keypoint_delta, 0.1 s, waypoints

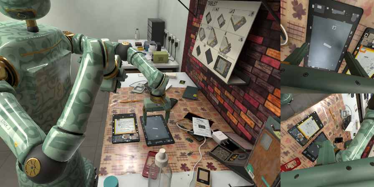R -79 279 569, 11 73 68, 14 -68 72, 0. L 80 508 652, 0 100 0, -99 0 -16, 92. Base. Camera 553, 1 48 88, 100 -1 0

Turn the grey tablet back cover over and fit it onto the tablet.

R501497498496496504494495504 L499501501503500499503499499 B500500500
